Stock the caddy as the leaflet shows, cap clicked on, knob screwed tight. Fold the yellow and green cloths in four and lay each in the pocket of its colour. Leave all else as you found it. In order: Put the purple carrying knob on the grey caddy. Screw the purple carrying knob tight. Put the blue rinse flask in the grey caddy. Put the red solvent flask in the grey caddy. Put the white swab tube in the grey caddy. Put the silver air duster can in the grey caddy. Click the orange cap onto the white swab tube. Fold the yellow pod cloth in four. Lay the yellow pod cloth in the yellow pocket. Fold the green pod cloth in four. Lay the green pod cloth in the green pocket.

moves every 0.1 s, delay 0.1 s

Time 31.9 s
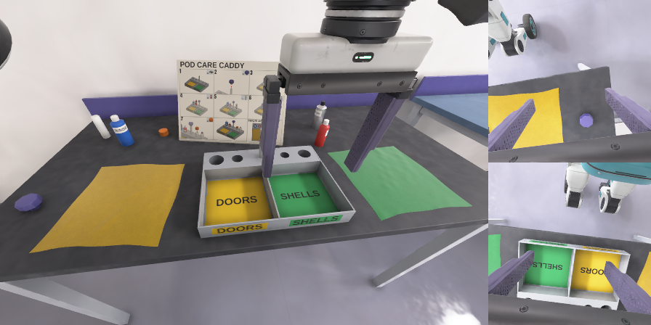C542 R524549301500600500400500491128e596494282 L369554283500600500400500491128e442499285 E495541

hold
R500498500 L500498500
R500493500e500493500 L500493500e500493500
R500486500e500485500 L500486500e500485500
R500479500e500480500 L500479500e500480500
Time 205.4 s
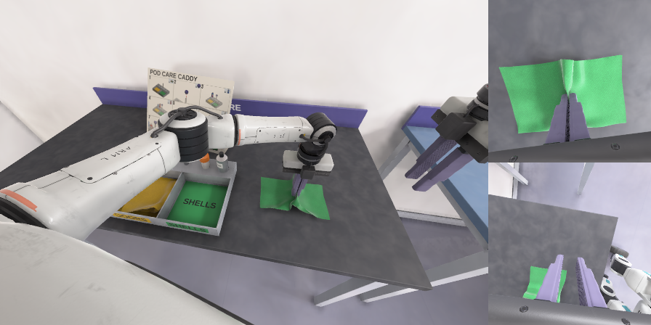C546 R596581312500600501485501401024e617515240 L543627337500600500599500487002e470552318 E522546

L500459499
L500458499
L500458500
L500460500
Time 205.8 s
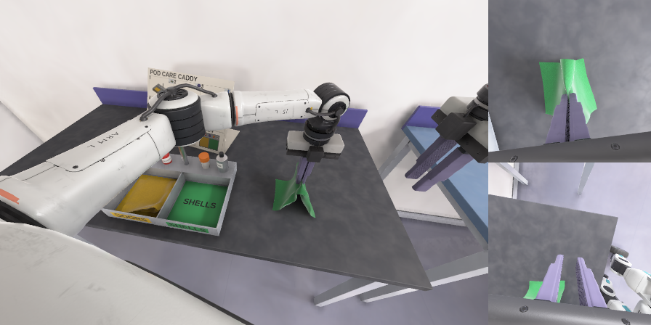C546 R596581312500600501485501401024e617515240 L543609337501600501599500487002e469544319 E522546

L500469499
L500478500
L500489500
hold
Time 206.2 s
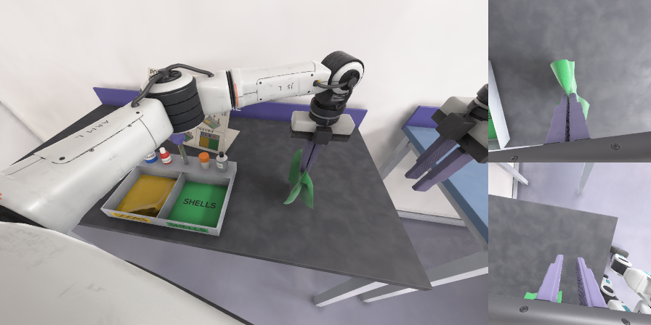C546 R596581312500600501485501401024e617515240 L542597337500600500599500487002e469536320 E522546

hold
hold
hold
hold
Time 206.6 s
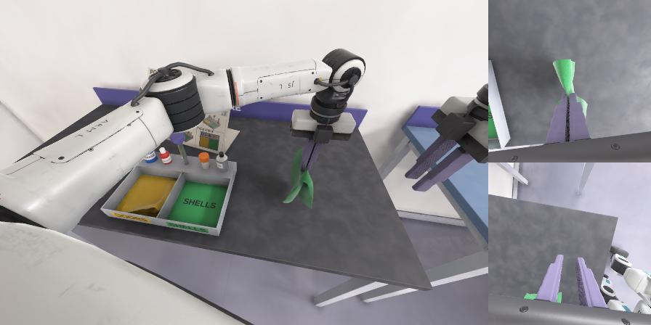C546 R596581312500600501485501401024e617515240 L543597337500600500599500487002e469536320 E522546

hold
hold
L499500500
L490501497
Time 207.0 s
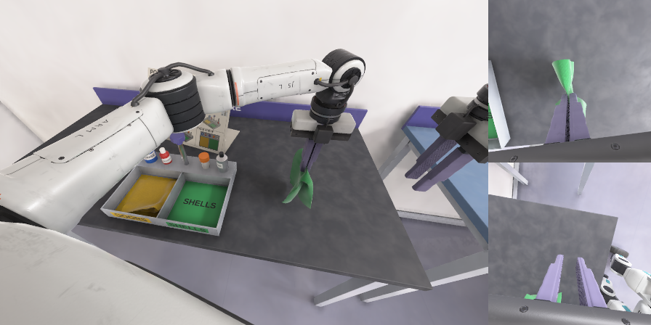C546 R596581312500600501485501401024e617515240 L543597337500600500599500487002e469536320 E522546

L479501493499501500500
L466501489
L456501486499501501500
L451502484499501501500
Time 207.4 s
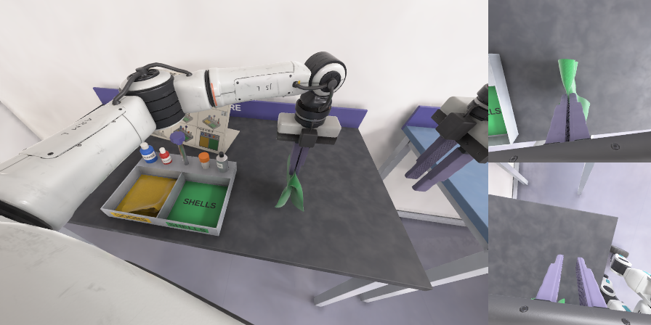C546 R596581312500600501485501401024e617515240 L531597333501600500599499486002e460537323 E522546

L450502483499502501500
L450502484
L450503485499501501500
L451505489
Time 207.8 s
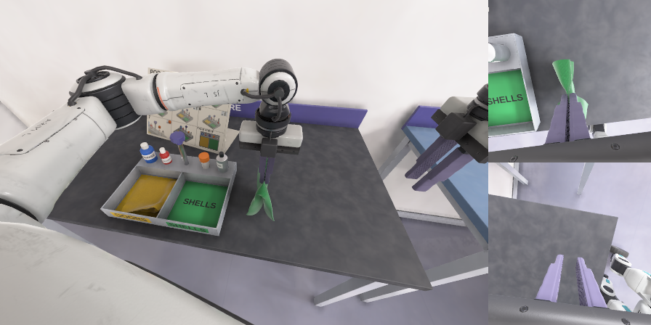C546 R596581312500600501485501401024e617515240 L510598326500600500599500484002e437539325 E522546

L453506494499501501500
L456508499
L458510503
L460511506499500500500
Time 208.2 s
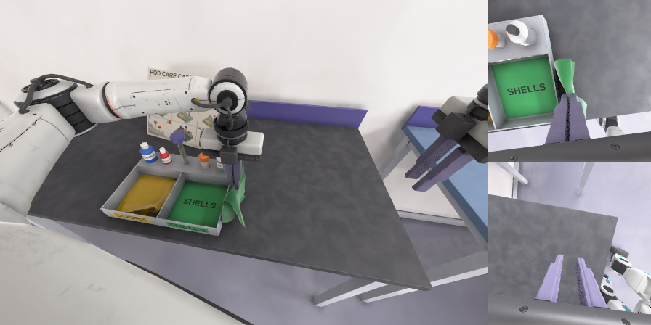C546 R596581312500600501485501401024e617515240 L490601324500600500599500483002e417540321 E522546

L463513506
L469515506499500498500
L473517505499500495500
L475518505500500494500
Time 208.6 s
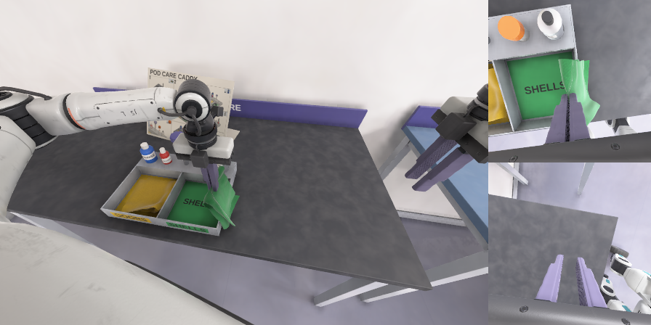C546 R596581312500600501485501401024e617515240 L475608327503600498598497483002e401543314 E522546

L476518504500500494500
L477519503499500494500
L478520504499500494500
L478520504499500495500
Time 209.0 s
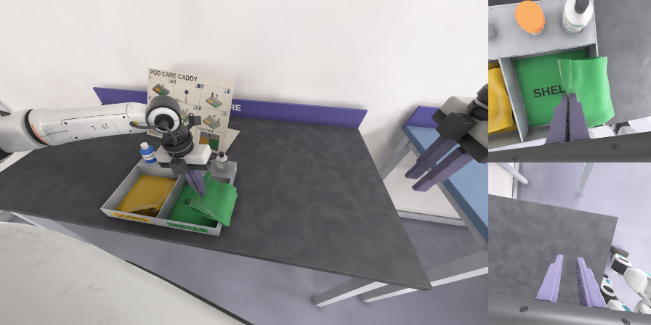C546 R596581312500600501485501401024e617515240 L464616328512599497598488483002e388544304 E522546

L478520504499500495500
L478520504499500494500
L478520504499499494500
L481518503499499495500
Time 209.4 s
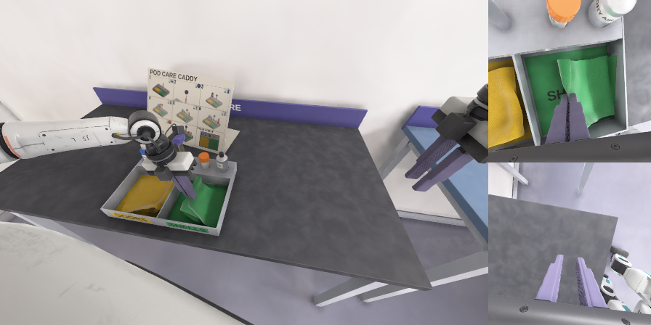C546 R596581312500600501485501401024e617515240 L454625330521598496596479483002e379544295 E522546

L484515503500500496500
L491509502
hold
L500500500
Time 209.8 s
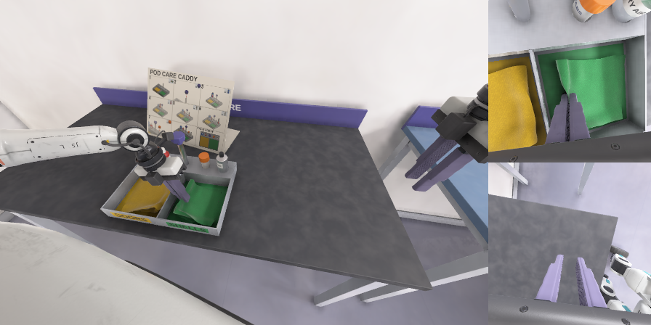C546 R596581312500600501485501401024e617515240 L449630331525597496595474483002e376543290 E522546

L500500500
L500500500500500500511
hold
hold
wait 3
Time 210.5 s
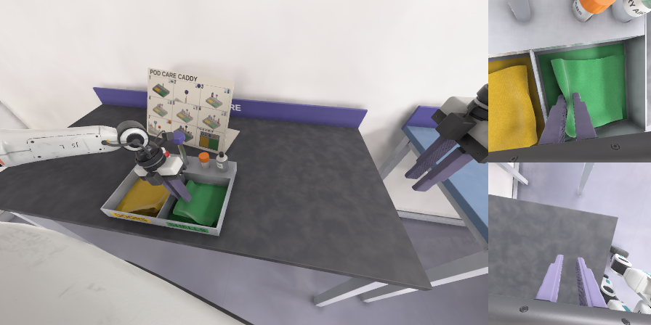C546 R596581312500600501485501401024e617515240 L449630331525597496595475483013e376543289 E522546

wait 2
R500500500500500500540 L499489500
R500500500500500500540 L497477500
R500500500500500500540 L494464501500500501500
R500500500500500500540 L494455501500500503540
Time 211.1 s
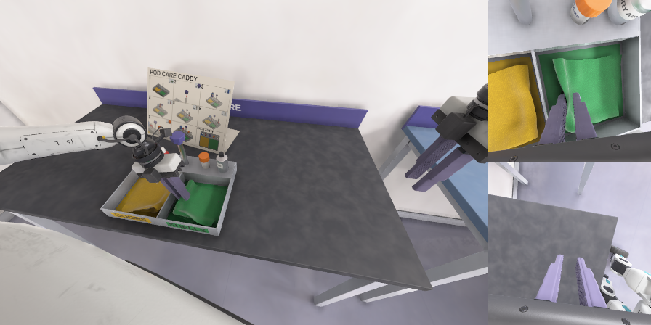C546 R596581312500600501485501401024e617515240 L448625331525597496595475483013e375542288 E522546

R500500500500500500540 L497451500500500505540
R500500500500500500538 L503451498500500506540
Re500500500 L513452496501500507540e512494519
L522455494501500507540
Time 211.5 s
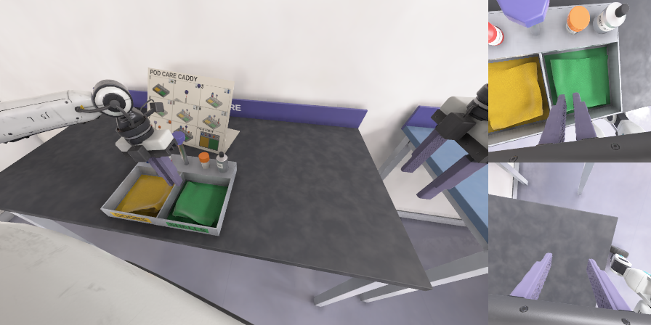C546 R596581312500600501485501401064e617515240 L447604331519598497597481483022e374539288 E522546

L529460492501501507540
L533465489500500507540
L535468489500500507528
L534470490501500506500
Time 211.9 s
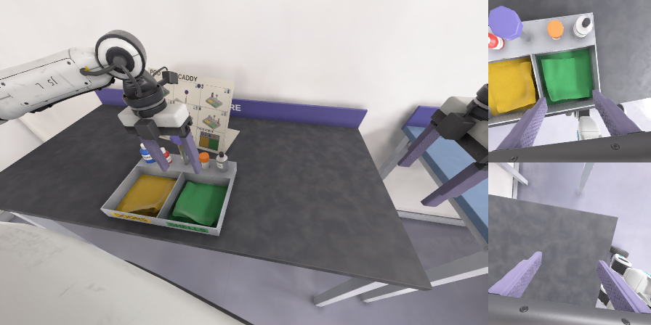C546 R596581312501600501485501401100e617515240 L459586328509600499598491483093e385536302 E522546

L527476493501500505500
L519483495500500503500e524485515
R500500500 L510492497
hold
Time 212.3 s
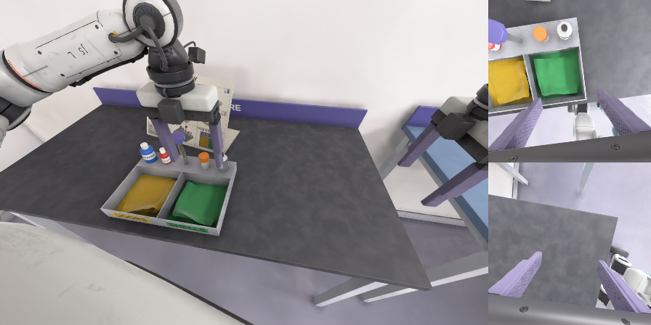C546 R596581312501600501485501401100e617515240 L471575324500600500599499483100e400530313 E522546

L500500500500500500500
hold
L500500500
hold
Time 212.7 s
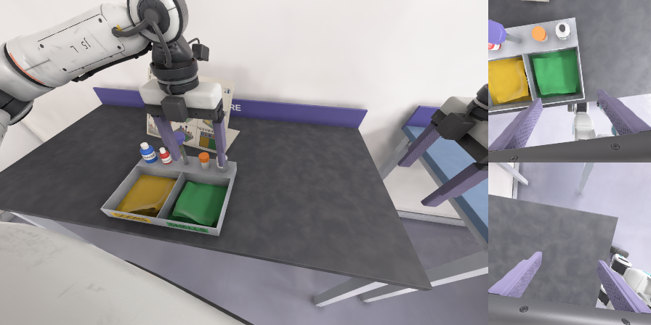C546 R596581312500600501485501401100e617515240 L472575324500600500599500483100e400530313 E522546

hold
hold
hold
hold
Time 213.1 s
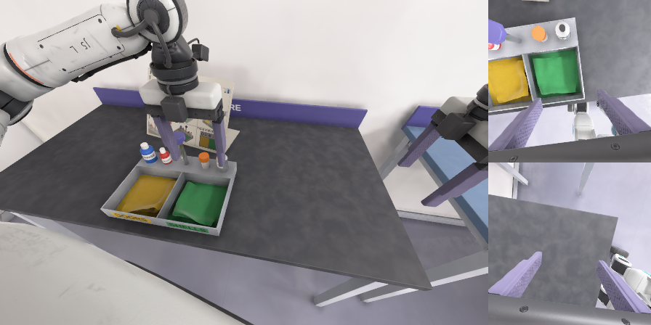C546 R596581312500600501485501401100e617515240 L472575324500600500599499483100e400530313 E522546

hold
hold
hold
hold
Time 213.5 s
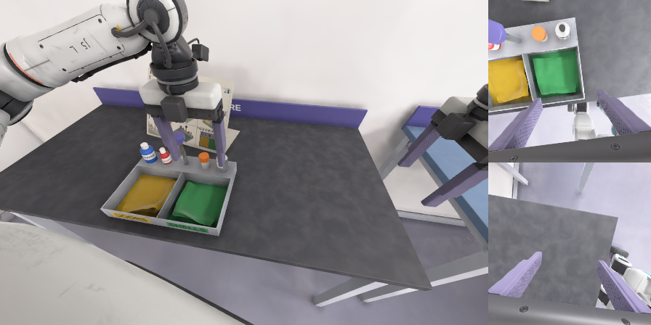C546 R596581312500600501485501401100e617515240 L472575324500600500599499483100e400530313 E522546

done
